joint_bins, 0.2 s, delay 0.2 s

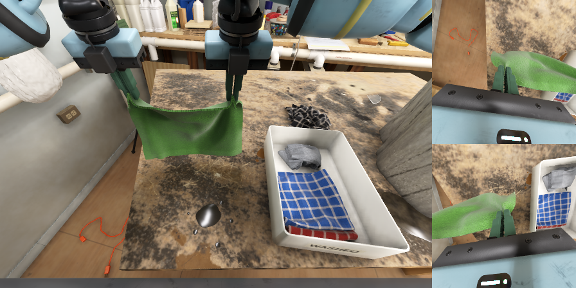R joints 138 16 -90 85 -77 95 -111, 521 -38 289, 17 0 -99, 0 -100 0, 4. L joints 130 38 -78 97 96 -104 60, 521 191 292, 17 0 -99, 0 -100 0, 4. Torso joints 425. Base. Head 0 47. Camera 184 0 483, 68 0 -73, 0 -100 0

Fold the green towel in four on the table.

126 131 128 138 128 126 135 3 125 132 128 137 130 129 133 3 128 128 128 128 128 128
